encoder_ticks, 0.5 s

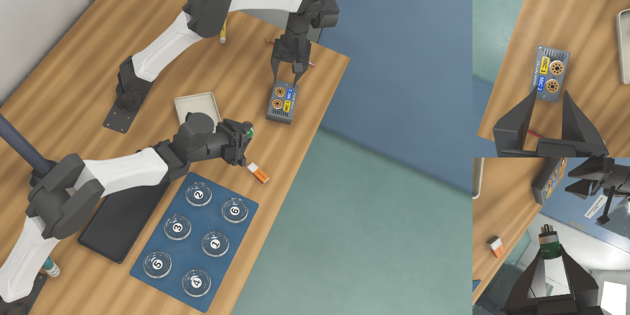R joints 60 40 87 -22 108 62, 403 259 119, 73 64 -25, -20 55 81, 31. L joints -34 43 57 85 77 63, 444 469 84, 5 -23 -97, -99 -14 -2, 48. Camera 492 -367 1147, -8 47 -88, 94 33 9
2730,2508,3035,1799,3280,2749,31,1659,2543,2692,3017,2926,2766,48

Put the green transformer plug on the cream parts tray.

2730,2508,3035,1799,3280,2749,26,1697,2308,2965,2991,2783,2876,48
